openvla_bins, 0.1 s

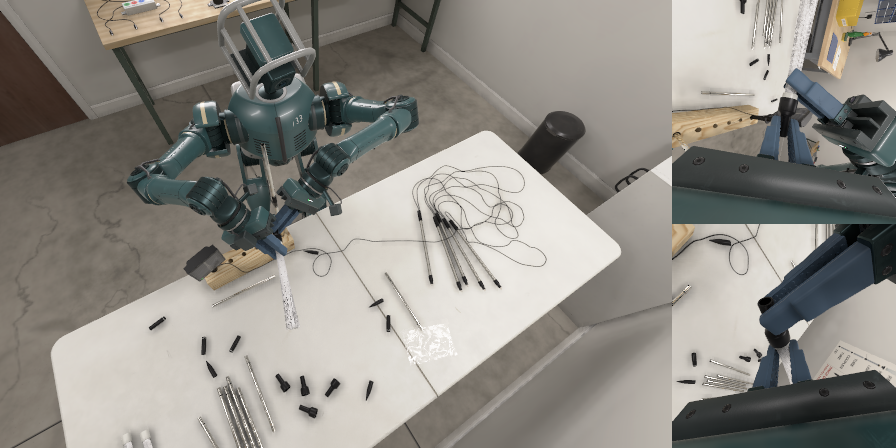R -136 66 748, 56 58 60, 83 -36 -42, 16. L -142 7 768, -65 73 23, -50 -18 -85, 12. Base. Camera 1770, 4 -49 -87

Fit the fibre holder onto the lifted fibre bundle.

128 128 128 128 128 128 0 128 128 128 128 128 128 3 128 128 128
